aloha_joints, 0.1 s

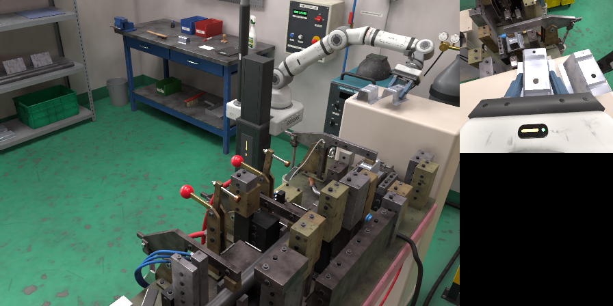R joints 87 44 49 -44 98 -78, -61 -647 1292, -69 14 -71, 19 98 0, 54. Torso joints 602. Base. Camera -1712 -1157 1933, 66 56 -51, 65 -76 2
[1.521, 0.775, 0.847, -0.762, 1.708, -1.361, 0.49, 0.602, 0.000, 0.000, 0.000]

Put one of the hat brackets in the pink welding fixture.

[1.569, 0.712, 0.892, -0.773, 1.665, -1.424, 0.40, 0.602, 0.000, 0.000, 0.000]
